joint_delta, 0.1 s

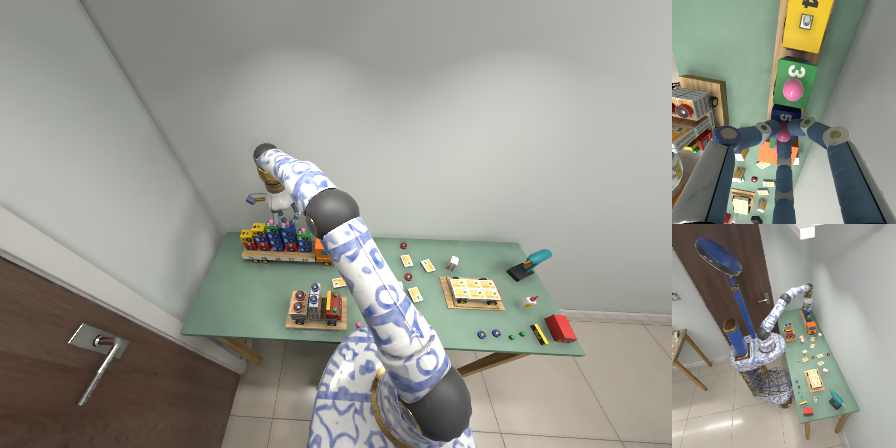R joints -37 54 1 51 -1 81 57, 530 360 210, -7 -6 -100, 94 -33 -5, 12, tips 0 -14 145, 12 6 145, -12 7 145. Torso joints 578. Base. Camera 18 156 800, 66 4 -75, 6 -100 0

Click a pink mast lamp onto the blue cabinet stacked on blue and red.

R499502500503500497501488t500513493i483490489m516491490 B500500500
